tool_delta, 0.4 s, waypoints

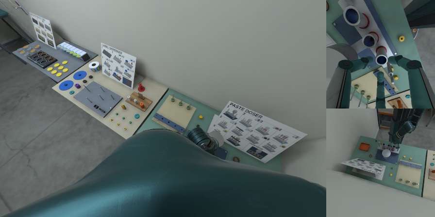R 210 654 103, 1 100 0, -100 1 4, 42, tips 0 -29 152, 25 15 152, -26 15 152. Base. Camera 842, 0 87 49, 100 0 0

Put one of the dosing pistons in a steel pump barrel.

R423501471500501492501t500500500i500500500m500500500 B500500500
